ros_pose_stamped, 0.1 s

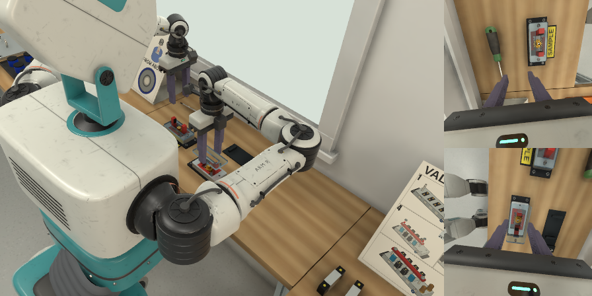R 425 23 81, 0 0 -100, 99 -11 0, 51. L 567 294 94, 0 0 -100, -100 4 0, 52. Base. Camera -213 -504 844, 60 45 -66, 64 -77 6
right_pose: {position: {x: 0.4246, y: 0.0229, z: 0.0815}, orientation: {x: -0.745, y: -0.667, z: 0.002, w: 0.001}}
right_gripper: {position: 0.0507}
left_pose: {position: {x: 0.5675, y: 0.2940, z: 0.0936}, orientation: {x: 0.692, y: -0.722, z: 0.002, w: 0.001}}
left_gripper: {position: 0.0524}
base: {forward: 0.0000, left: 0.0000, turn_left: 0.000}

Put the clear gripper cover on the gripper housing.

right_pose: {position: {x: 0.4241, y: 0.0230, z: 0.0805}, orientation: {x: -0.745, y: -0.667, z: -0.012, w: -0.016}}
right_gripper: {position: 0.0407}
left_pose: {position: {x: 0.5674, y: 0.2938, z: 0.0937}, orientation: {x: 0.692, y: -0.722, z: 0.002, w: 0.001}}
base: {forward: -0.0001, left: 0.0000, turn_left: 0.000}
